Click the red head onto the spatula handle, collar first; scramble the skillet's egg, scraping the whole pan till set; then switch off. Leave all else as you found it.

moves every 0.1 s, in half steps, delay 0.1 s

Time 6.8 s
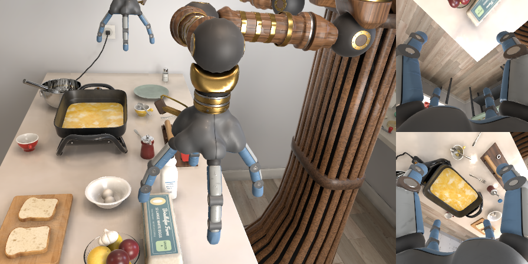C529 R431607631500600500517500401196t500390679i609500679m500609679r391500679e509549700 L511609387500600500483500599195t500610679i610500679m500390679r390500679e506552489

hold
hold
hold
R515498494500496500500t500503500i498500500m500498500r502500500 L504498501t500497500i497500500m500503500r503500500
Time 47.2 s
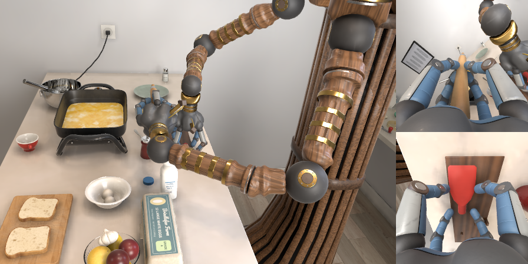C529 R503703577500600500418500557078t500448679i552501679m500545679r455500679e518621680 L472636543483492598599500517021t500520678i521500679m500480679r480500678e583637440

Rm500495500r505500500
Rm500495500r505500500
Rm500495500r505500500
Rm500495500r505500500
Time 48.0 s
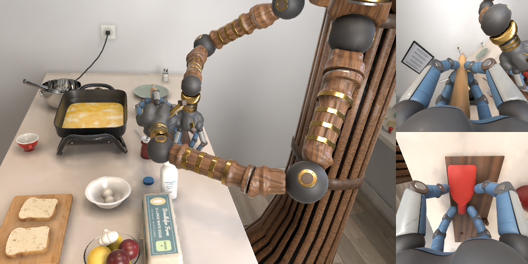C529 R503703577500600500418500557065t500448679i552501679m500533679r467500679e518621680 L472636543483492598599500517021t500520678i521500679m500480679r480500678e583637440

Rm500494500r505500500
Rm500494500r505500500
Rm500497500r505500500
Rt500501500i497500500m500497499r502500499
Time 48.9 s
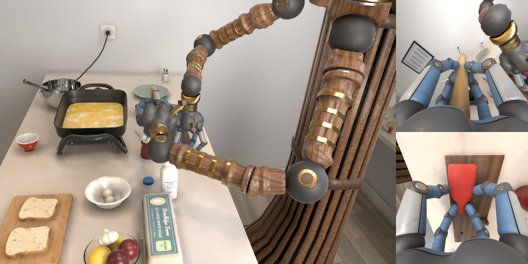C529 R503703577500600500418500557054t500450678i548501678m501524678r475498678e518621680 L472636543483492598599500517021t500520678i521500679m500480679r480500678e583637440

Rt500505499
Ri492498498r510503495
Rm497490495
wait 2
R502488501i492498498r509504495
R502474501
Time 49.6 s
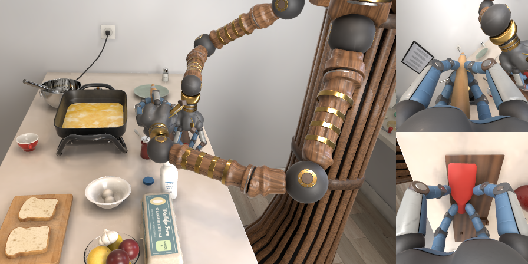C529 R503703577500600500418500557052t500452678i547501678m501523678r476498678e518621680 L472636543483492598599500517021t500520678i521500679m500480679r480500678e583637440

R500452503500496500500i493500498m498491495r509503496
R497432508500486500500e478464509
R486426525500462500500i493499498m498492496e467434520
R476430537500436500500t500503499e466414534
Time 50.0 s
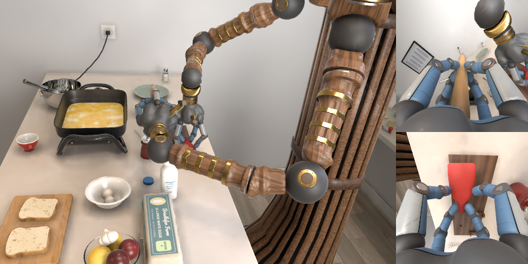C529 R503693578499600500415500553047t500454677i546501678m502521677r477497677e516617682 L472636543483492598599500517021t500520678i521500679m500480679r480500678e583637440

R469436547501420498500m497493497e470404540
R467438550501414498500e477402540 Lt500489494i481498489r516498492
R467440550500412500500e485404539
R469442550500414500500i493498498e492410537
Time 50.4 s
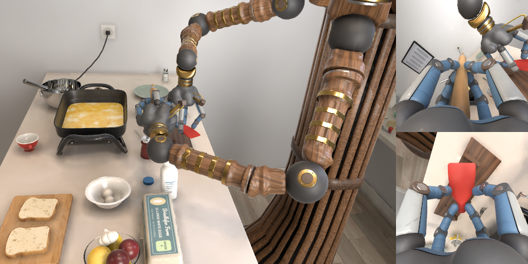C529 R496678588500600500400500499047t500454677i546501678m502521677r477497677e510596690 L472636543483492598599500517021t500520678i520500679m500480679r480500678e583637440

R469444544501418498500e495420529
R468446538501420498500e496422522 Lm502521488r517498491
R466448532501420498500 Lt500488493i480498489m502522487
R466448524502420497500 Lr518498490
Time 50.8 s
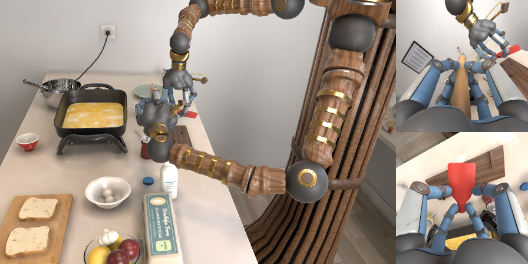C529 R489666598500600500421500439047t500454677i546501678m502521677r477497677e509577698 L472636543483492598599500517021t500520678i520500679m500480679r480500678e583637440

R464448518504418498500
R464448510504416498500e484442485 Li479499488m502523486r519498490
R462448504504416498500e482442481 Lt500487493
R460448497504416498500e480452477
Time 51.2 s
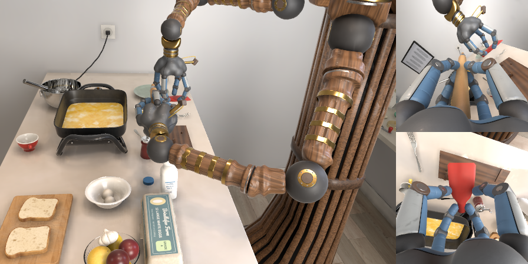C529 R481655602501600502473503404047t500454677i546501678m502521677r477497677e507564699 L472636544483492598599500517021t500520678i520500679m500480679r480500678e583637440

R461448495505416496500m497494497e479460469 Li478498488
R459446494505414496500i493497497e480458470
R460448492505414496500e482464471
R460448492507418498500e482468468
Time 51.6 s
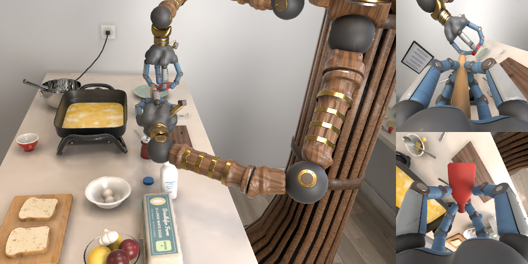C529 R471643601501600506538505407047t500454677i546501678m502521677r477497677e504553694 L472636543483492598599500517021t500520678i520500679m500480679r480500678e583637439

R469454488506430499500e483474469
R482460474503452500500i492497498e483480469
R497470465501474498500e481486465
R504480468500490500500
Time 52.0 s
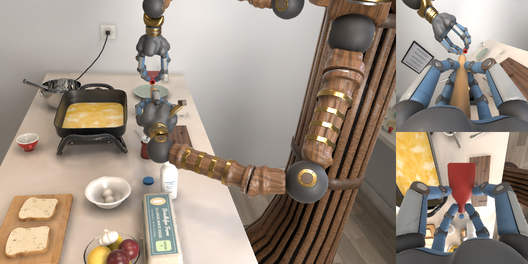C529 R464633598499600509579507439047t500454677i546500677m502521677r477497677e501546688 L472636544483492598599500517021t500520678i520500679m500480679r480500678e583637440

R505488476
R505494491
hold
Rr507504497
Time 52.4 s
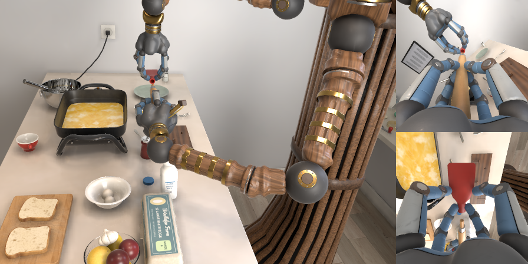C529 R464630593498600510581507442047t500454677i546500677m502521677r477497677e498545684 L472636543483492598599500517021t500520678i520500679m500480679r480500678e583637439

R503498500
R504498495
R505498486502500501500
R507498478m496494498
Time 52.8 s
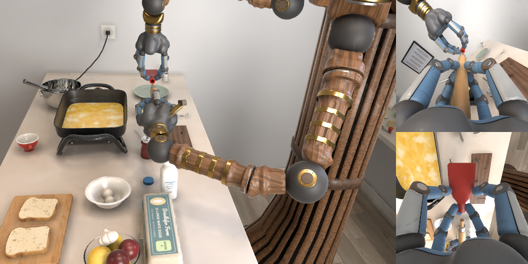C529 R464630592498600509581507442047t500454677i546500677m502521677r477497677e498545684 L472636544483492598599500517021t500520678i520500679m500480679r480500678e583637439

R509498469503500500500
R508500466503500500500m496494497
R508500473r508504496
R506500482i493496498e489498474
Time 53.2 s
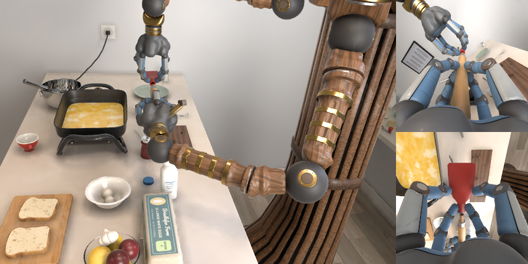C529 R465630586498599511581508442048t500454677i546501677m502521677r477497677e495545677 L472636543483492598599500517021t500520678i520500679m500480679r480500678e583637439

R507498485
R506498482t500504499
R507500478
R505500476
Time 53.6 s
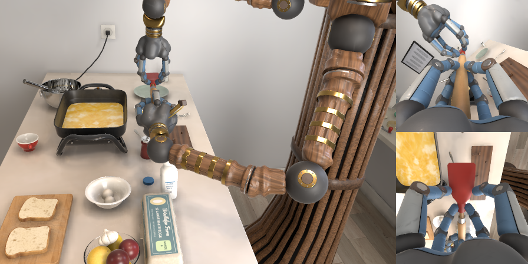C529 R466631582498599511581508442047t500454677i546500678m502521677r477497677e493545673 L472636543483492598599500517021t500520678i520500679m500480679r480500678e583637439

R506500479
R507500480t500502499i493501497m497493496r507504496
Ri496502499
hold
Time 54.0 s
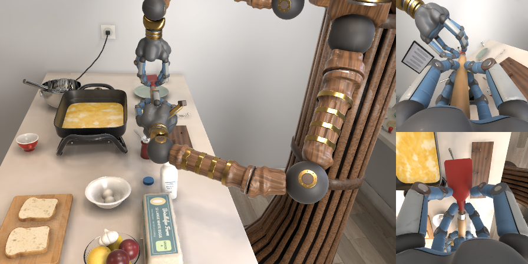C529 R466631577498599512581508442041t500457676i541498676m505517675r480494676e492546670 L472636543483492598599500517021t500520678i520500679m500480678r480500678e583637439

Rm495496498
hold
R503498502i501500500m496498499r502504499
R501496511t500495501i507500501m496513502r489504502
R501496516t500489502i515500503m496531504r471504504
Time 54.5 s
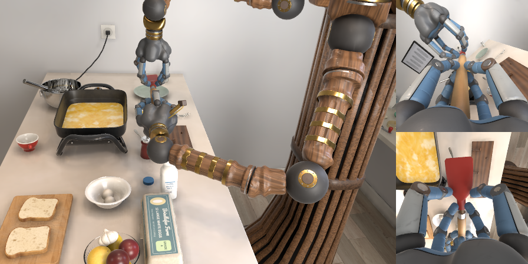C529 R467631577498599512581508442041t500457676i539500676m505517675r480494675e492546669 L472636543483492598599500517021t500520678i520500679m500480678r480500678e583637439

R501498511t500487503i517500503m496538504r465504504 Lt500487492m502524485r520498489
R502500504497500500500t500491502r473503502
R502500504491500498500
R501500506480500497500t500499500e516524542
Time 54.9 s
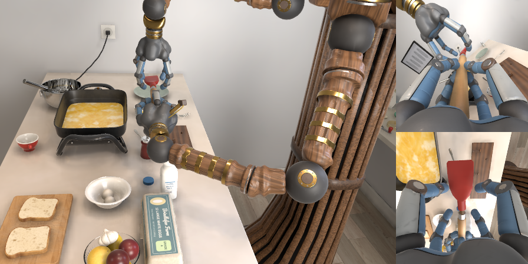C529 R466631579498599511581508442090t500443679i556500679m500552679r447499679e493546672 L472636543483492598599500517021t500520678i520500679m500480678r480500678e583637439

R501502508464500495500
R502504514450500492500
R501504516439500488500e569608614
R498506516433500489500e580626602
